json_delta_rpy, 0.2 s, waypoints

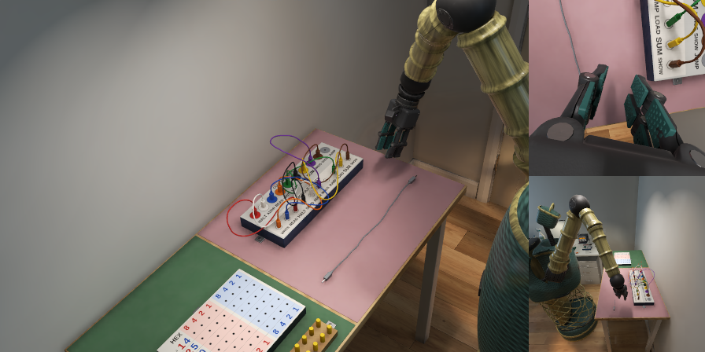R 542 -446 122, 22 25 -94, 80 -61 2, 36. Base. Camera 189 974 1270, 37 -67 -65, -90 -42 -9

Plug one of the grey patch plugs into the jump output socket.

{"arm": {"position": {"x": -62.2, "y": 15.4, "z": -50.0}, "rotation": {"roll": -16.0, "pitch": 12.7, "yaw": 14.7}}, "base": {"forward": 0.1, "left": 0.1, "turn_left": 0.0}}
